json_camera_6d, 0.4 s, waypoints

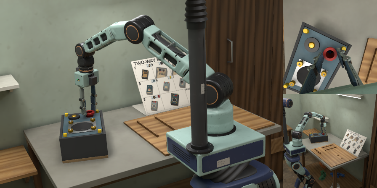R -241 67 1952, 1 93 37, 66 -28 70, 46. Base. Camera 796, -7 -95 -31
{"arm": {"position": [-0.241, 0.067, 1.952], "rotation": [-0.750, -0.236, 0.618, 0.662, -0.280, 0.695], "gripper": 0.046}, "base": [0.000, 0.000, 0.000]}

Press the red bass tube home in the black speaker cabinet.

{"arm": {"position": [-0.240, 0.090, 1.960], "rotation": [-0.750, -0.238, 0.618, 0.662, -0.279, 0.696], "gripper": 0.034}, "base": [0.000, 0.000, 0.000]}
